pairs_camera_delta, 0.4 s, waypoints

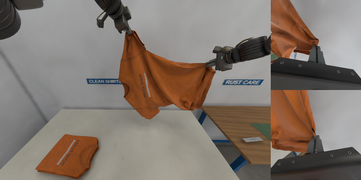R 442 -156 580, -10 2 99, 12 -99 3, 4. L -34 -316 506, 34 3 94, -20 -98 10, 3. Base. Head 2 30. Camera 853, 0 -86 -50

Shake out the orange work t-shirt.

R: position x=+12 y=-30 z=-1 rotation rx=+1.1 ry=+2.4 rz=-3.8 grip=+2 | L: position x=+4 y=-5 z=+7 rotation rx=+3.0 ry=-0.7 rz=+2.1 grip=+1 | base forward=+0 left=+0 turn_left=+0.0 | head pan=+0.0 tilt=+0.1
